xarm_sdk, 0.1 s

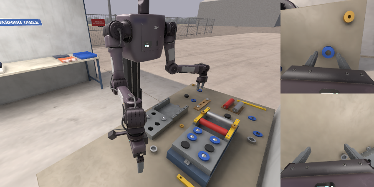R 489 -393 121, 0 0 -100, -93 38 0, 110. L 227 613 34, 1 0 -100, 12 99 0, 60. Base. Camera 778 -598 619, -69 54 -48, 62 78 0
right.set_servo_cartesian([489.0, -393.2, 121.2, 179.9, 0.1, -112.1])
right.set_gripper_position(850)
left.set_servo_cartesian([226.7, 613.4, 33.9, -179.8, 0.4, 173.1])
left.set_gripper_position(467)
base.move(0.0, 0.0, 0.0)

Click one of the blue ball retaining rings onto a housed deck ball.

left.set_servo_cartesian([227.6, 617.0, 22.2, -179.8, -0.2, 173.1])
